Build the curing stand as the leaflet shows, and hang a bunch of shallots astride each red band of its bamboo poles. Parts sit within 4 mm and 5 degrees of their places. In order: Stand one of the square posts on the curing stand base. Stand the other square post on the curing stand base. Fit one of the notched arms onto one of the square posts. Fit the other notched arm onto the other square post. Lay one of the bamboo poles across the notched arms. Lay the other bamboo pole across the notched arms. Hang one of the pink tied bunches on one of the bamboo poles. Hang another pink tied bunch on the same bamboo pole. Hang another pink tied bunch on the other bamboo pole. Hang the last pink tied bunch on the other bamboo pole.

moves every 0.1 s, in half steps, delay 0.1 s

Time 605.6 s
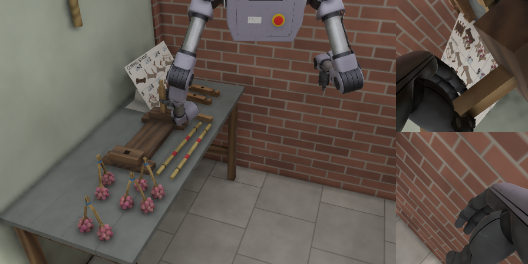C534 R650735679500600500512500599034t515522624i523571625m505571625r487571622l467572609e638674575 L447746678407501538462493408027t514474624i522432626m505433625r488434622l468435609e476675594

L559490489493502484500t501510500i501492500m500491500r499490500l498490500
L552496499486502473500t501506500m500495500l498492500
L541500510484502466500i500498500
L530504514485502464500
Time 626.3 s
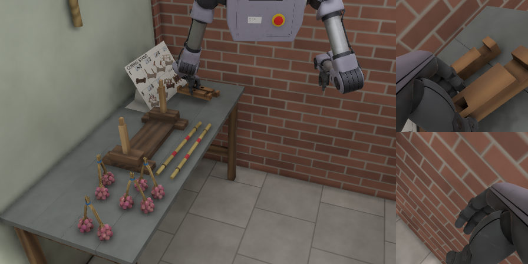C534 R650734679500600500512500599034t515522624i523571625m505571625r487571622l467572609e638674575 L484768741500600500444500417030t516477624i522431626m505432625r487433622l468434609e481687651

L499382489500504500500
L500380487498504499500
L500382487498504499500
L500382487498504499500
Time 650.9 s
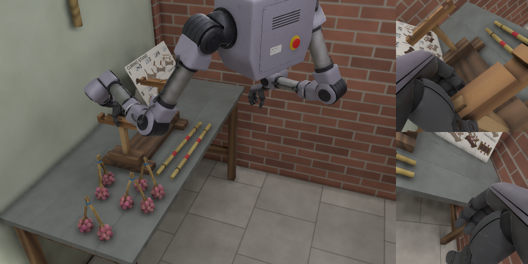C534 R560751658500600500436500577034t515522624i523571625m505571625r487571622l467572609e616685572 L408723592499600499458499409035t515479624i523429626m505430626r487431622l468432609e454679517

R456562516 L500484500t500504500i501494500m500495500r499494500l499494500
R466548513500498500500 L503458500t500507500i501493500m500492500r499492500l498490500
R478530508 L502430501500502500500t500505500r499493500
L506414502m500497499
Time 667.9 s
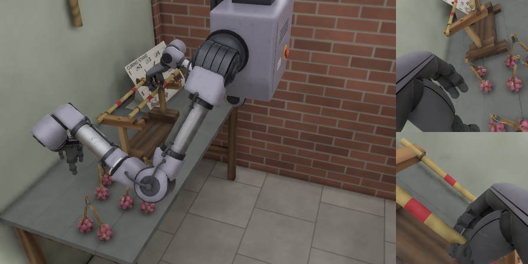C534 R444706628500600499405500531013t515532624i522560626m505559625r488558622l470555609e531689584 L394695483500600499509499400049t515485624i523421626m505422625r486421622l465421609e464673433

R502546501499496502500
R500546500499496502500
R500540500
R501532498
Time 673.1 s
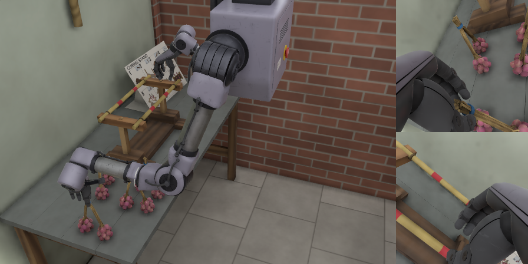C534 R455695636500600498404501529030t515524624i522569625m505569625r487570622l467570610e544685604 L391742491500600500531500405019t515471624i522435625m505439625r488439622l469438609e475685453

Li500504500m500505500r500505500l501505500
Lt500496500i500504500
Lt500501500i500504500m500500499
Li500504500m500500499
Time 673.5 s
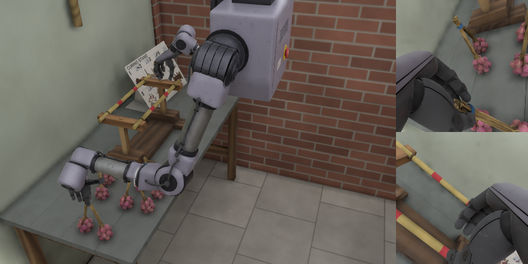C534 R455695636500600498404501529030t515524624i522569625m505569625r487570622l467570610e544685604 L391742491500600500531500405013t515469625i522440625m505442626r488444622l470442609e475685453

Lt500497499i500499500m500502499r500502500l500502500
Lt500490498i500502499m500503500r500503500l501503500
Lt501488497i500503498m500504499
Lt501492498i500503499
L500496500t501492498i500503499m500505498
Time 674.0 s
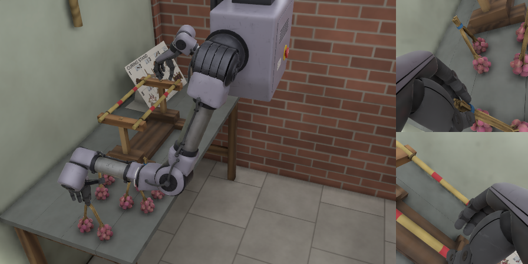C534 R455695636500600498404501529030t515524624i522569625m505569625r487570622l467570610e544685604 L391742491500600500531500405011t515467624i522441625m505442626r489446622l470445609e475685453

L499472502t500491498i500504499
L496444505
R500500500 L489420517500496500500t500490497i500505499
L480406533500490500500m500506498
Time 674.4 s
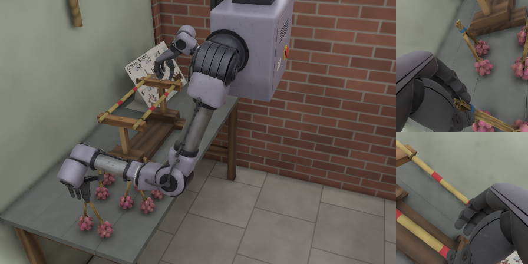C534 R455695636500600498404501529030t515524624i522569625m505569625r487570622l467570610e544685604 L391737492500600500531500405011t515467624i522441625m505442626r489447622l470446609e475684452

L474402551500486500500t501489496m500506497
L469408560502484501500t502488496i500506498m500507497
L468414561503484500500
L468414561501482498500
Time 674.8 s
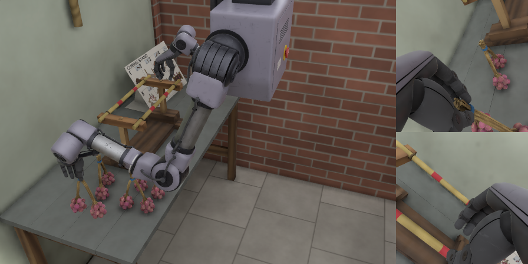C534 R455695636500600498404501529030t515524624i522569625m505569625r487570622l467570610e544685604 L386718500499600501539501408010t515467624i521441625m505442626r489447622l470446609e471684459

L468414561500482500500
L468414564502484501500
L468412564502484501500
L466412563502482501500
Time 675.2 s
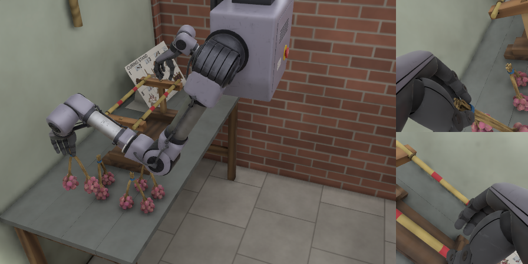C534 R455695636500600498404501529030t515524624i522569625m505569625r487570622l467570610e544685604 L379698515499600502552502414010t515467624i521441625m505442626r489447622l470446609e462679478

L468416561500482500500
L468416561500482500500
L471424554502486501500
L477434546502488501500
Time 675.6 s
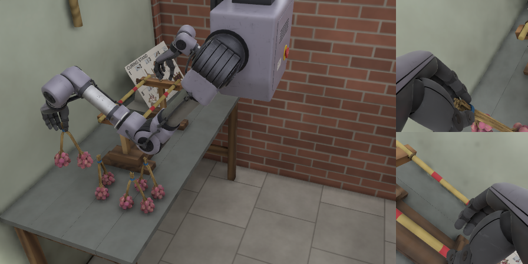C534 R455695636500600498404501529030t515524624i522569625m505569625r487570622l467570610e544685604 L373683526499600503561503421010t515467624i521441625m505442626r489447622l470446609e456672490

L481448536499490502500
L484462529499492502500
L492478516
hold
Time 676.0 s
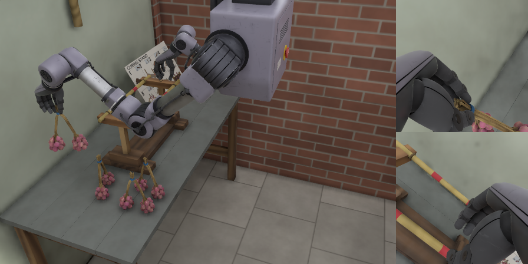C534 R455695636500600498404501529030t515524624i522569625m505569625r487570622l467570610e544685604 L369672534498600503567503426010t515467624i521441625m505442626r489447622l470446609e452664499

hold
hold
Lt501488497m500507497 B500499499
B501492494
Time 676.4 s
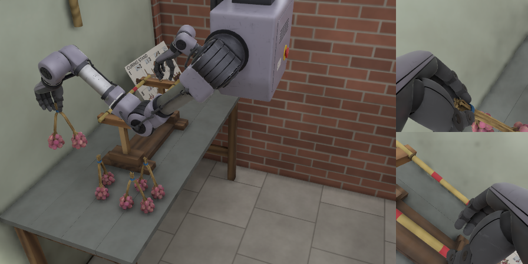C534 R455695636500600498404501529030t515524624i522569625m505569625r487570622l467570610e544685604 L369671535498600503567503426010t515467624i521441625m505442626r489447622l470446609e452664500

B502480485
B504465475
B505452466
B506442459
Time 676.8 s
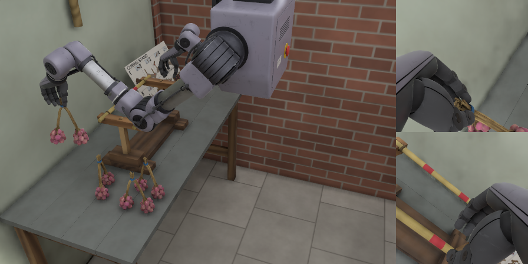C534 R464695649500600498406501533030t515524624i522569625m505569625r487570622l467570610e553685615 L372671552498600503563503423010t515467624i521441625m505442626r489447622l470446609e454664517

B505437454
B505436453
B505439455
Lm500508496 B505445460
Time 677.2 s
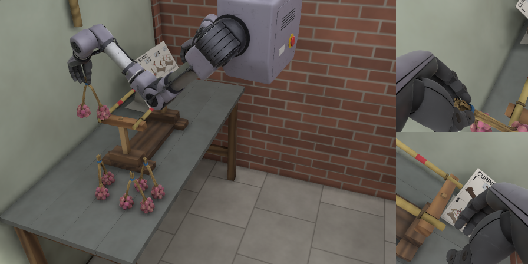C534 R490695682500600498411501545030t515524624i522569625m505569625r487570622l467570610e575685637 L387671598498600503553503415010t515467624i521442625m505442626r489447622l470446609e463664553

B504455467
B503467475
B502482486
hold
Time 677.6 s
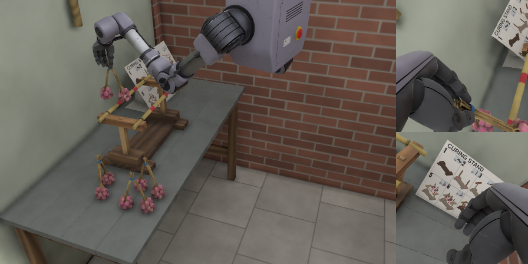C534 R510694703500600498415501553030t515524624i522569625m505569625r487570622l467570610e588685648 L400671628499600503545503411010t515467624i521442625m505443625r489447622l470446609e471664572

hold
hold
hold
hold
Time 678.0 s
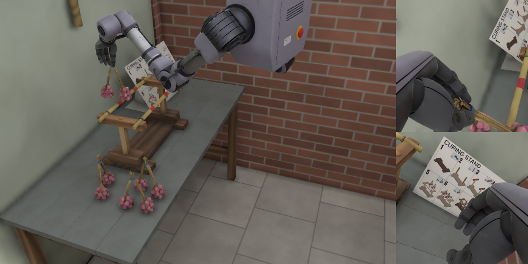C534 R510695702500600498415501553030t515524624i522569625m505569625r487570622l467570610e588685648 L400671627498600503545503411010t515467624i521442625m505443625r489447622l470446609e471664572

hold
hold
L500514500498506499500
L500530500495512496500
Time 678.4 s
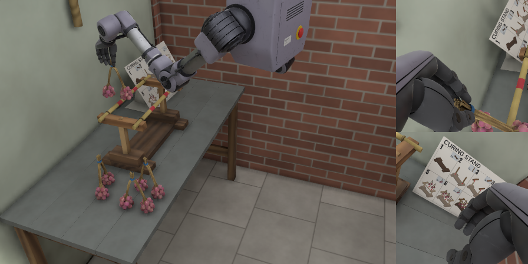C534 R510695702500600498415501553030t515524624i522569625m505569625r487570622l467570610e588685648 L400671628499600503545503411010t515467624i521442625m505443625r489447622l470446609e470664572

L500554497495512496500
L500570497497508497500
L501584498498504499500
L500582500
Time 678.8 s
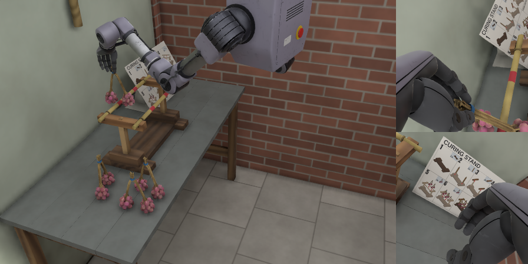C534 R510695702500600498415501553030t515524624i522569625m505569625r487570622l467570610e588685648 L400681627501600500538500408010t515467624i521442625m505443625r489447622l470446609e471666569

L500582500
L500580500
L500574500
L500566500
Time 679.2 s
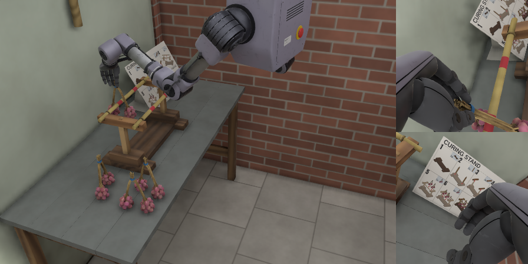C534 R510695702500600498415501553030t515524624i522569625m505569625r487570622l467570610e588685648 L400698627501600500538500407010t515467624i521442625m505443625r489447622l470446609e474670566

L500552500
L500538500
L496524502
L493516502
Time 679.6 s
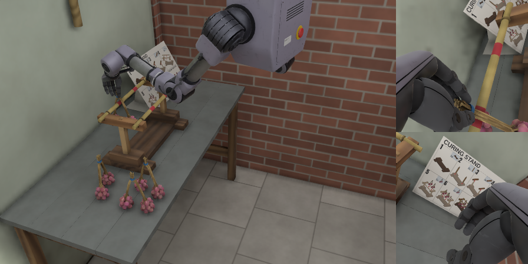C534 R510695702500600498415501553030t515524624i522569625m505569625r487570622l467570610e588685648 L400710627501600500538500407010t515467624i521442625m505443625r489447622l470446609e475672564

L492508504
L493510502
hold
hold
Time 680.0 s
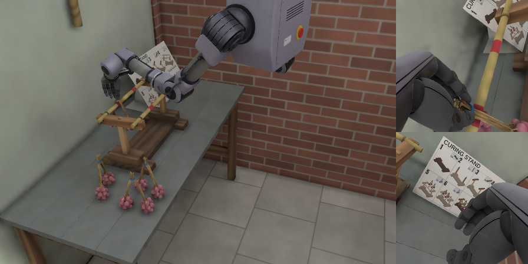C534 R510695702500600498415501553030t515524624i522569625m505569625r487570622l467570610e588685648 L399712628501600500538500407010t515467624i521442625m505443625r489447622l470446609e474671565

L500504500
hold
hold
Lt500491497i500503499m500506497
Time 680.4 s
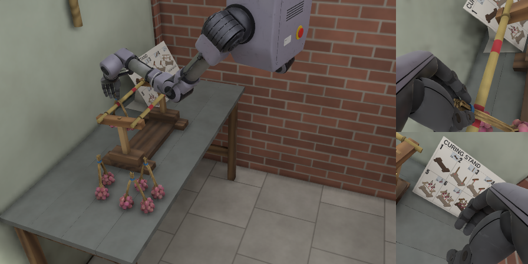C534 R510695702500600498415501553030t515524624i522569625m505569625r487570622l467570610e588685648 L398712628501600500538500407010t515467624i521442625m505443625r489447622l470446609e474671565

L501502498t500497499i500501500m500502499
Lt500501500i500499500m500499500
Lr500499500l500499500
Lt500501500i500499500m500499500r500498500l500498500
L500496500i500499500m500499500r500498500
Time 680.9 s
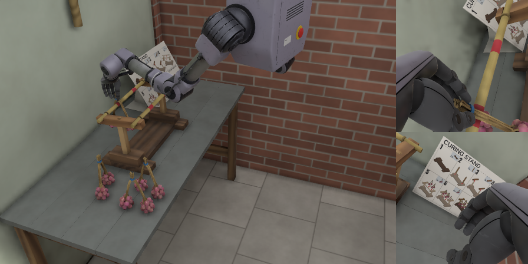C534 R510695702500600498415501553030t515524624i522569625m505569625r487570622l467570610e588685648 L398712628501600500538500407013t515469624i522441625m505441625r489446622l470445609e474671565

L500474497t500503500i500497500m500497500r500496500l499496500
L499452489501496498500t500506500i501493500m500491500r499492500l499495500
L495456459501484498500t500508500i501490500m500489500r499487500l498490500
L490480427498472499500i501492500r499490500l497486500
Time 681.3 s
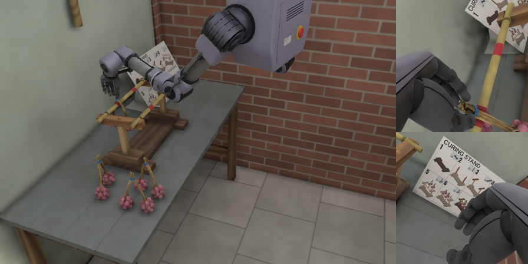C534 R510695703500600498415501553030t515524624i522569625m505569625r487570622l467570610e588685648 L398708627501600501539500408020t515472625i522437625m505437625r488441622l469441609e474671564

L491506410498464499500r499491500
L488520407500462500500
L488526407500462500500l500499500
L488526410497464500500
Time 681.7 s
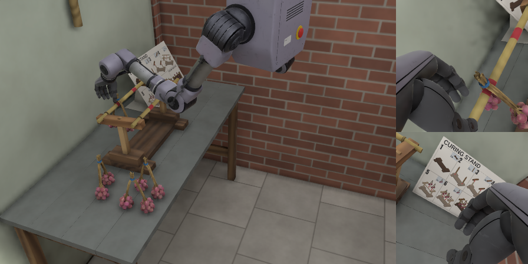C534 R510695702500600498415501553030t515524624i522569625m505569625r487570622l467570610e588685648 L396708608501600501561500421034t515477624i523429625m505429625r487428622l467428609e478680550

L488526410497464500500
L487526409499462502500
L487526409500462500500
L488526410500462500500
